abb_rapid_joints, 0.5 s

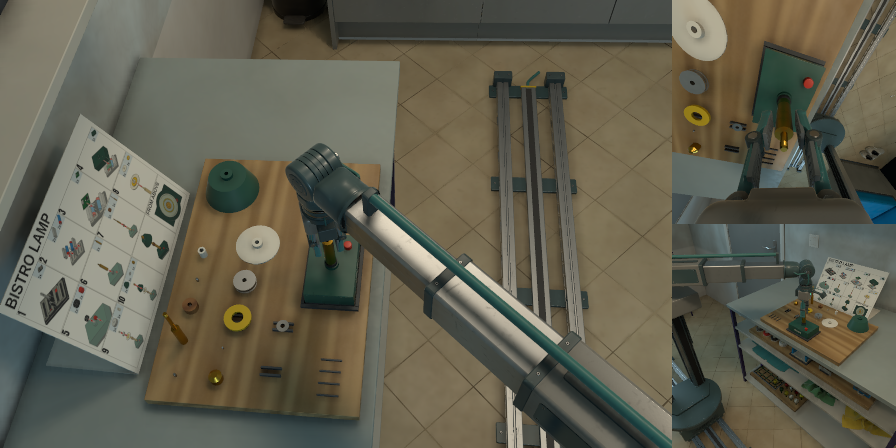R joints -49 90 150 152 0 -90 29, 553 573 144, 0 0 -100, 33 -94 0, 29. Torso joints 707. Base. Camera -57 397 1218, 52 13 -85, 12 -99 -8
MoveAbsJ [-48.7,89.6,149.8,152.3,0.1,-89.6,29.2], vmax, fine, tool0;
g_MoveTo 28.9;
Set_torso [707.1];
Set_base [0.0,0.0,0.0];

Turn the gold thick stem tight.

MoveAbsJ [-48.7,89.6,150.0,152.4,0.1,-89.6,-40.5], vmax, fine, tool0;
Set_base [-0.1,0.0,0.0];
